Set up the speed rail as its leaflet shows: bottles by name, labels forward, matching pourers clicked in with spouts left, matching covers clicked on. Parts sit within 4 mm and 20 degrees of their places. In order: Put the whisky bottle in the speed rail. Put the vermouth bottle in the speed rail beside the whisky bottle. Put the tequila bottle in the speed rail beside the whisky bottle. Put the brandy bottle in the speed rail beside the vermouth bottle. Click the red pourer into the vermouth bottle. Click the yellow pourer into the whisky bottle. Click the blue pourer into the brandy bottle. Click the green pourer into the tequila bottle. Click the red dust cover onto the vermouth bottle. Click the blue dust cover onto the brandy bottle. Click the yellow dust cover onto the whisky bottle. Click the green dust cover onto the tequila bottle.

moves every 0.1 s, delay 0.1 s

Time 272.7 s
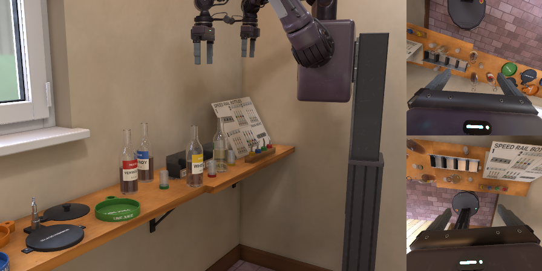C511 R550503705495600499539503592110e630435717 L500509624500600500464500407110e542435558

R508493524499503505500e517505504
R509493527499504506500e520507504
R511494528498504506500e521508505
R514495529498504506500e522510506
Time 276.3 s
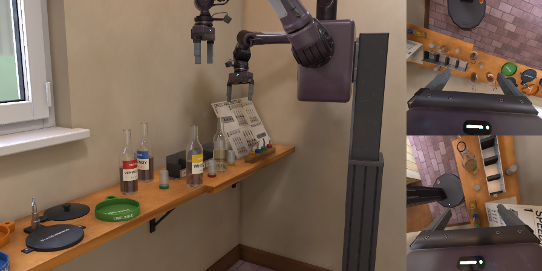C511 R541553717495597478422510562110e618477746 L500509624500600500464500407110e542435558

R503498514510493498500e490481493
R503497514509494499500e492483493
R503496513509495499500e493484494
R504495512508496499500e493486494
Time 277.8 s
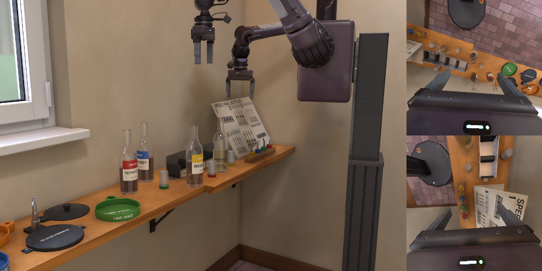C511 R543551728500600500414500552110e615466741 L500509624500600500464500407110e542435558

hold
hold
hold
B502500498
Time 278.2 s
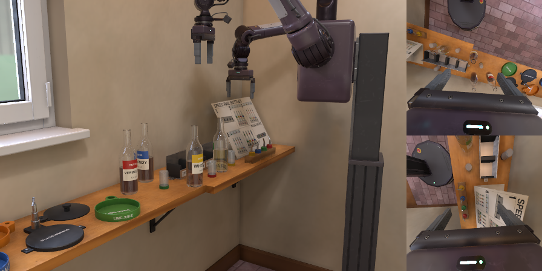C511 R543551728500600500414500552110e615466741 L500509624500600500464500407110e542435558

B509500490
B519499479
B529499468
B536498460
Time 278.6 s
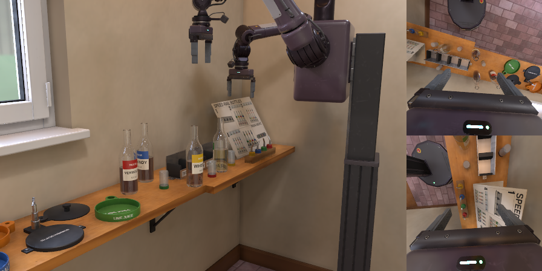C511 R544550735499600500418499557110e615466744 L495509633500600500458500409110e531435567

B539498457
B537498459
B532498464
B523498473
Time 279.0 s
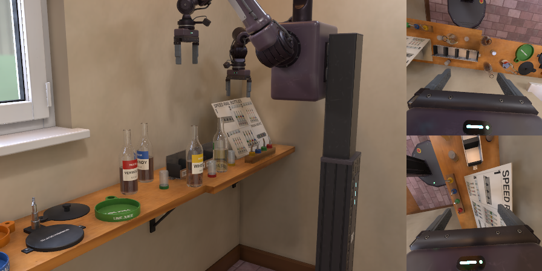C511 R543551752500600500425500566110e617466751 L482510657501600499447500415110e512435585

B512499485
hold
hold
hold
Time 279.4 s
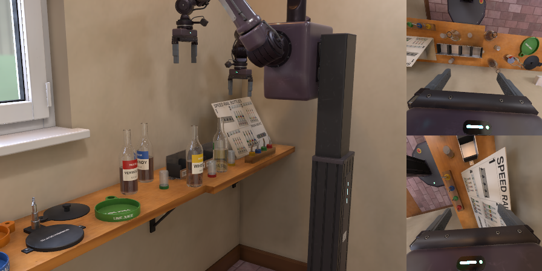C511 R546551754499600500427500568110e619466753 L482509661500600500445500416110e508435588

hold
hold
hold
hold
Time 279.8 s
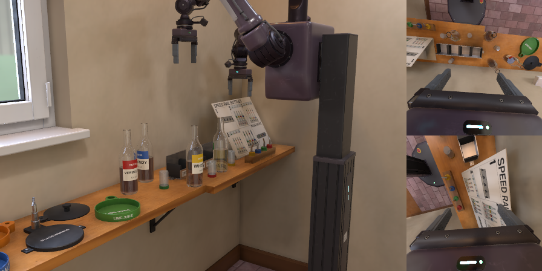C511 R545551755500600500427500568110e618466753 L481509662500600500445500416110e508435589

hold
hold
hold
L499510494500502500460
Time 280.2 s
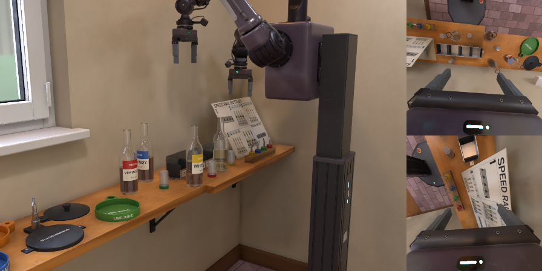C511 R545551754500600500427500568110e618466753 L482509661500600500445500416110e508435589

L498522490500505500460
L497533484500507500460
L496540479501509500500
L498545475501510500460e478523480
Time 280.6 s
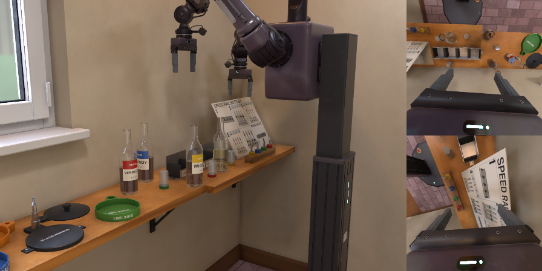C511 R545551755500600500427500568110e618466753 L480523656500600500437500422083e502441582

L501546472500511500465e480524480
L505545471500511500500e482526478
L509543469500511500500e483529475
L514539466500508500500e489526473
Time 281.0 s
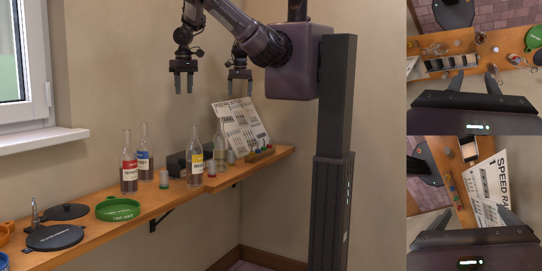C511 R545551754500600500427500568110e618466753 L482543643500600500425500434048e494453571

L519535465500504501500e494523472
L520532467500502501500e493528473
L518531472e493528478
L511526482e494523488
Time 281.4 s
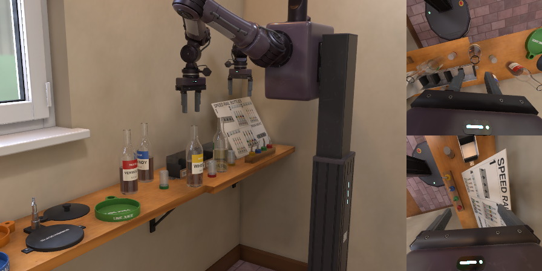C511 R545551754500600500427500568110e618466753 L490558629499600500422500437048e491464559

L505520491e493518496
L502511498
L502503500
hold
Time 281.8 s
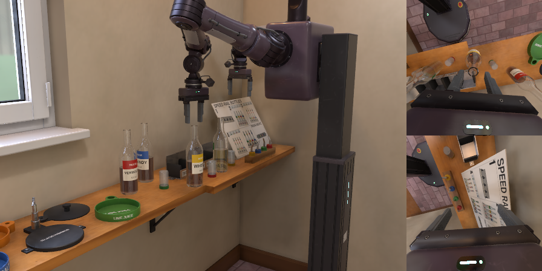C511 R545551754500600500427500568110e618466753 L491564627500600500422500437048e490469558

hold
hold
hold
hold
hold
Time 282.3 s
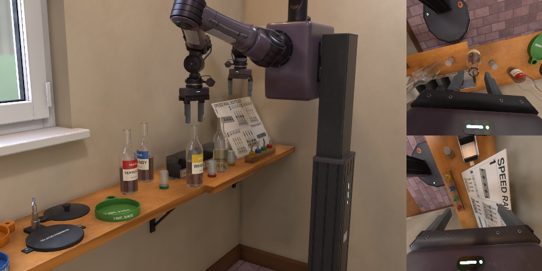C511 R545551754500600500427500568110e618466753 L491564627499600500422500437048e490469558

L501499498
L501499498
hold
hold
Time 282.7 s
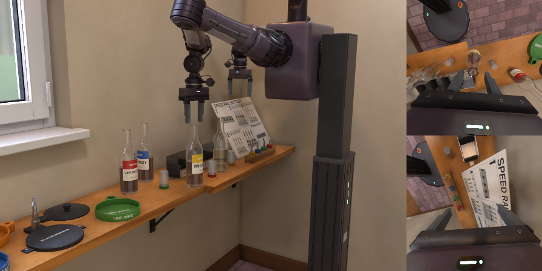C511 R545551754500600500427500568110e618466753 L491564627500600500422500437048e490469557

L501507500
L501516501
L500524501e491515506
L500528500e490520505
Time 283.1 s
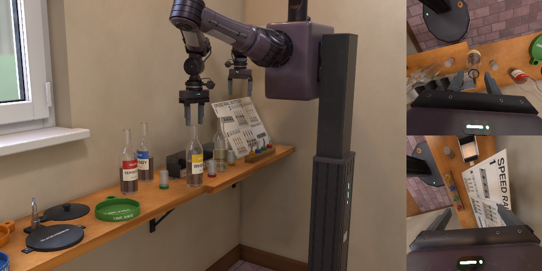C511 R545551754500600500427500568110e618466753 L491569627500600500422499437048e488473560

L501524499e492518503
L501516499e494516502
L501508499
hold
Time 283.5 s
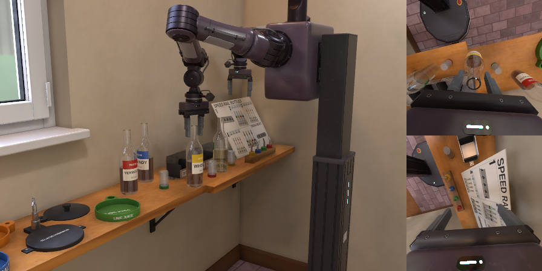C511 R545551754500600500427500568110e618466753 L491578627500600500422500437048e485479560

hold
L501499499500500500460
L501500499500500500460
L501500499501500500460
hold
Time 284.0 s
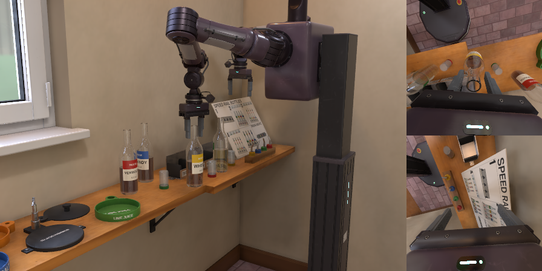C511 R545551754500600500427500568110e618466753 L491579628500600500422500437048e485480560

L501499499500500500500
hold
hold
hold
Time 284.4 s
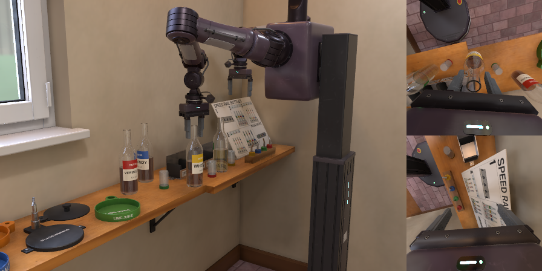C511 R545551754500600500427500568110e618466753 L491578627500600500422500437040e485480560

L500499499500500500467
hold
hold
hold
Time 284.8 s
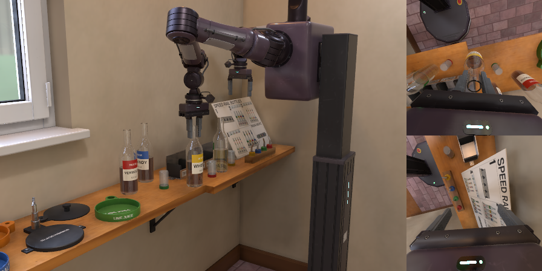C511 R545551754500600500427500568110e618466753 L491578627500600500422500437029e485480560

hold
hold
hold
L501489499
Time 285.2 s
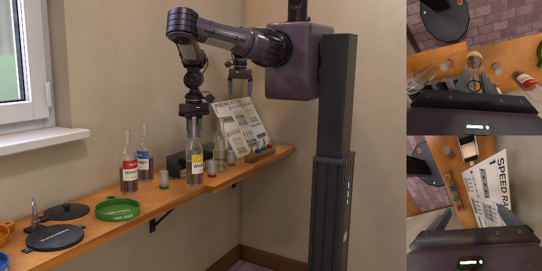C511 R545551754500600500427500568110e618466753 L491578627500600500422500437029e485480560

L501479499
L501475503
L500473509
L500474521
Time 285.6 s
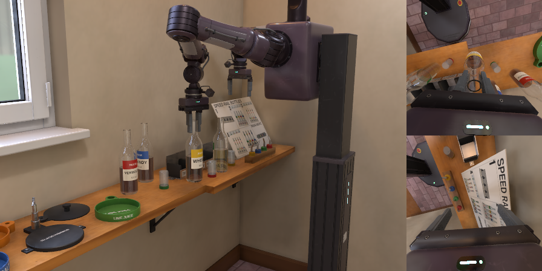C511 R545551754500600500427500568110e618466753 L491571628500600500422500437029e486476559

L499476534e493481533
L498478545e493479545
L498479552e495481551
L499481555e497486553
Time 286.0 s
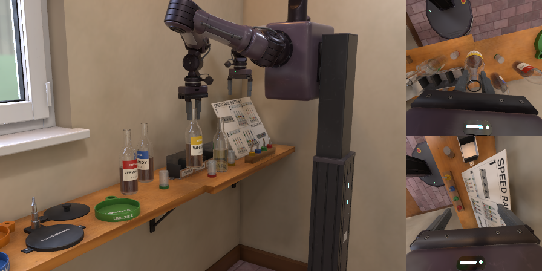C511 R545551754500600500427500568110e618466753 L490561645500600500422500437029e484468578

L499482555e500490553
L499483550e504491549
L498484544e507492542
L499487534e507495533
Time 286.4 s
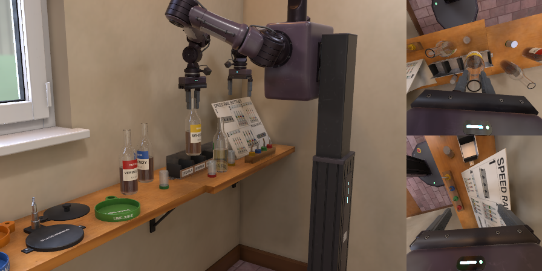C511 R545551755500600500427500568110e618466753 L489554668500600500422500437029e485464599

L499492523e505498523
L499499511e503501515
L499504503e500504509
L500504499e500503505
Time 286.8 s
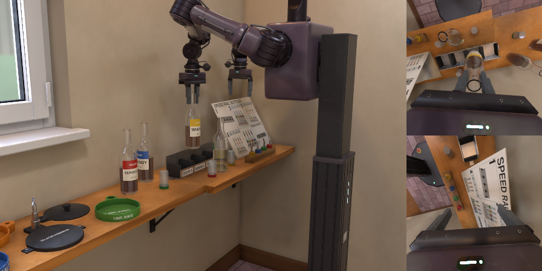C511 R545551755500600500427500568110e618466753 L488553678500600500422500437029e486464606

Le500501503
hold
L501497499
hold
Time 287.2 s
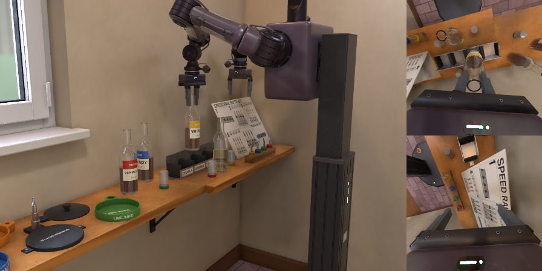C511 R545551754500600500427500568110e618466753 L488554678500600500422500437029e486464606

L500502498500497500500
L500508498500494500500
L500517498500495500500
L500524498
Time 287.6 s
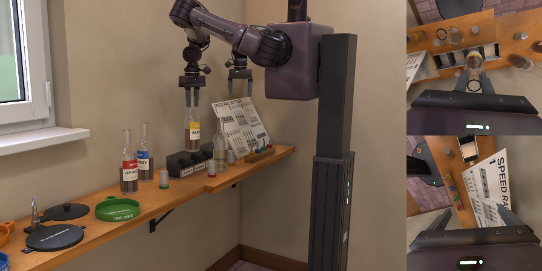C511 R545551754500600500427500568110e618466753 L488557678500600500426500433029e485467607

L501528498e496514507
L501528499e497514508
L501524499e498513508
L501520498e498512506
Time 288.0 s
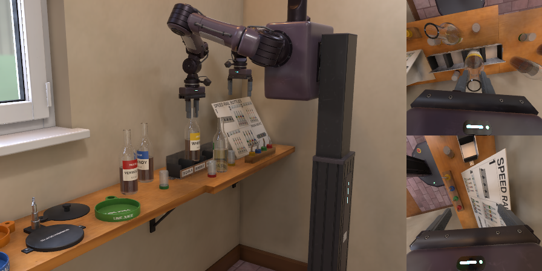C511 R545551755500600500427500568110e618466753 L488570678500600500426500433029e483473609

L501513498e499508505
L501507498e500505505
L501503499e500504504
L501503498e500503503
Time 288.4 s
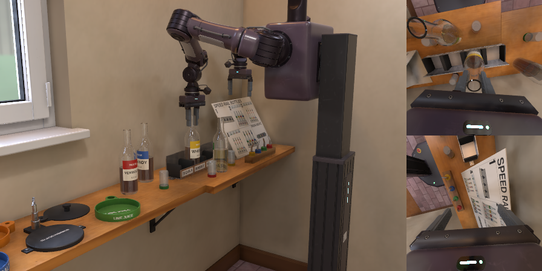C511 R545551754500600500427500568110e618466753 L488576678500600500426500433029e483476610

Le500502502
hold
hold
L500498499
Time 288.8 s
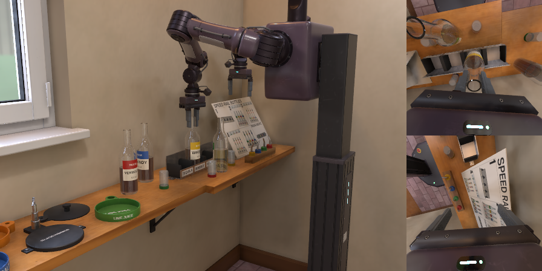C511 R545551754500600500427500568110e618466753 L488577678500600500426500433029e483476610

hold
hold
hold
hold
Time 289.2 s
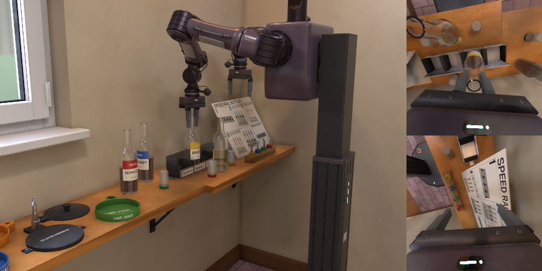C511 R545551755500600500427500568110e618466753 L488577678500600500426500433029e483476611

hold
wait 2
L501497498500500500519
L501499498
hold
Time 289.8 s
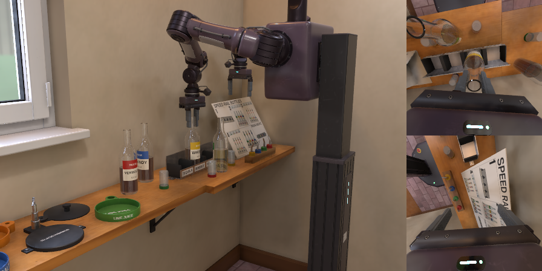C511 R545551755500600500427500568110e618466753 L488577678500600500426500433029e483476611

L500499499
hold
hold
hold
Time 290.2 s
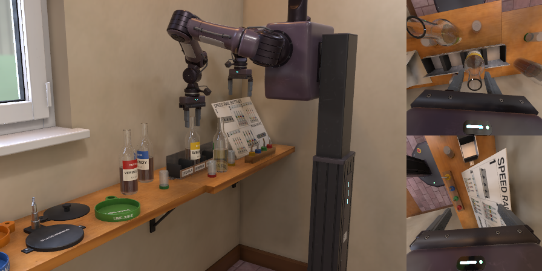C511 R545551754500600500427500568110e618466753 L488577678500600500426500433048e483476611

L501492498
L501479498
L499468496
L496463492
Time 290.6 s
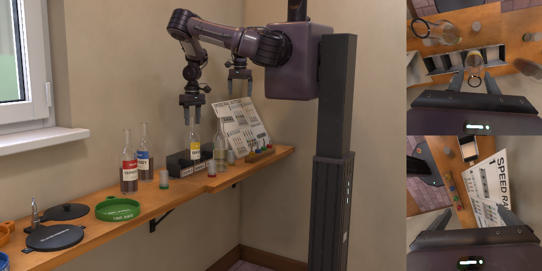C511 R545551755500600500427500568110e618466753 L488571678500600500426500433048e483473608

L488465483500502500500e502481480
L478473472500505500500e501484472
L469483463500507500500e499491465
L464492456500508500500e498497462
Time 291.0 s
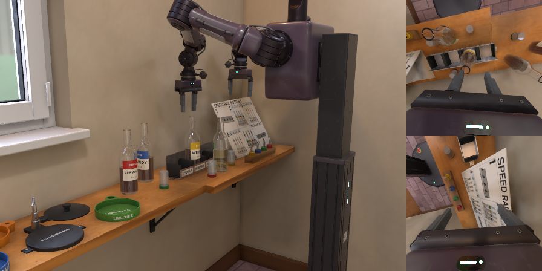C511 R545551755500600500427500568110e618466753 L481558670500600500423500437048e484466595

L461498452500508500500e499500462
L461501452500508500500e500504465
L462502451500509500500e502504467
L463503451499509500500e503504470
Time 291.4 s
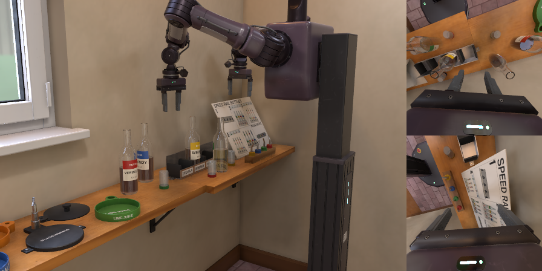C511 R545551754500600500427500568110e618466753 L463557649500600501415501447048e484467578

L463503451499508500500e504505474
L463503450500508501500e505504477
L464503450500509501500
L464503450500509501500
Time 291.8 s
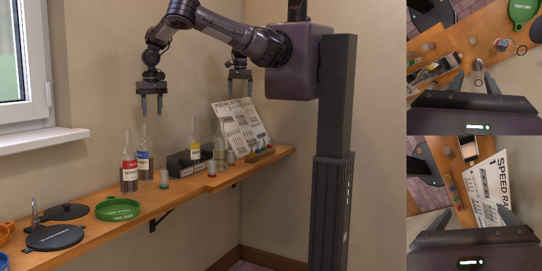C511 R545551754500600500427500568110e618466753 L447559627500600501409500459048e487469565

L467504454499507500500
L472504460499505500500
L480507471e498511496
L490511484500501501500
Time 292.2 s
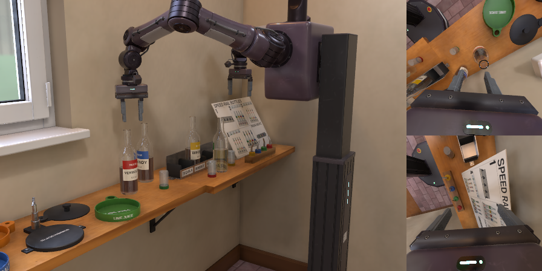C511 R545551754500600500427500568110e618466753 L433561608501600500405501467048e487473560

L497509493
hold
L501500500
hold
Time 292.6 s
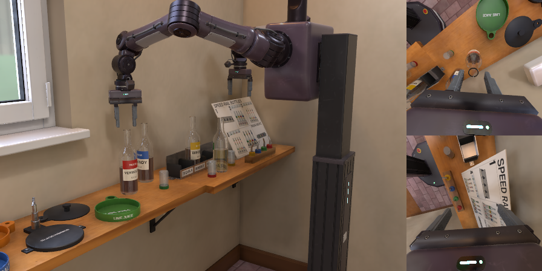C511 R545551754500600500427500568110e618466753 L431564605500600501405500468048e487475560

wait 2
L502499500
hold
L502498500
hold
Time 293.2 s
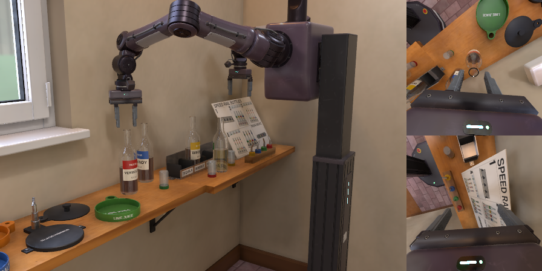C511 R545551754500600500427500568110e618466753 L431564605500600500405500468048e487475560

hold
L502501500
L502507501
L501514502
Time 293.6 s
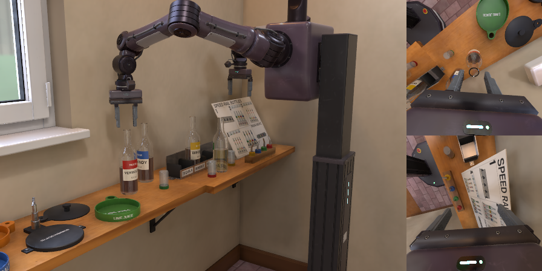C511 R545551754500600500427500568110e618466753 L431565606500600500405500468048e487475560

L501522501e493514506
L501528500e493519504
L501525499e494519503
L501516499500500500500
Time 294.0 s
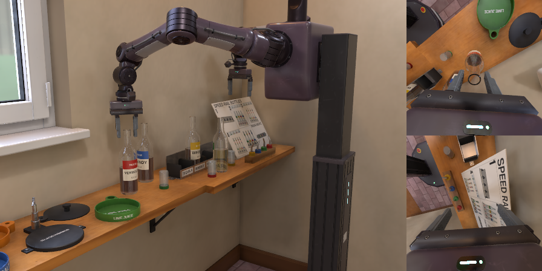C511 R545551754500600500427500568110e618466753 L431576606500600500405500468048e485482560

L502507499
L502501500
hold
L501499500500500500460
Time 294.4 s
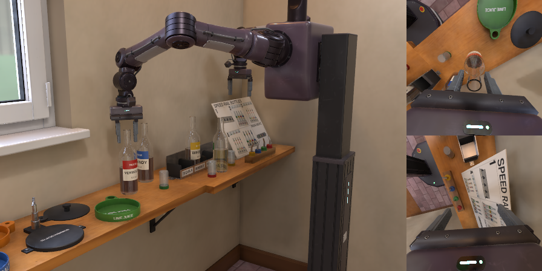C511 R545551754500600500427500568110e618466753 L431578606500600500405500468048e484483560

L501499500500500500460
L501499500500500500460
hold
hold
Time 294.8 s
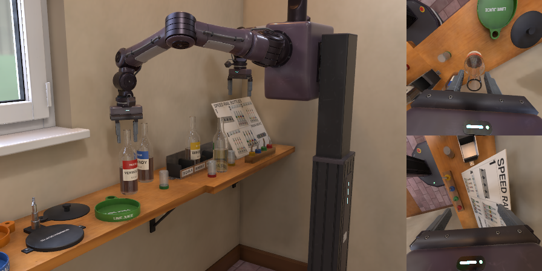C511 R545551754500600500427500568110e618466753 L431578606501600500405501468035e484483561

L502499499500500501465
hold
hold
hold
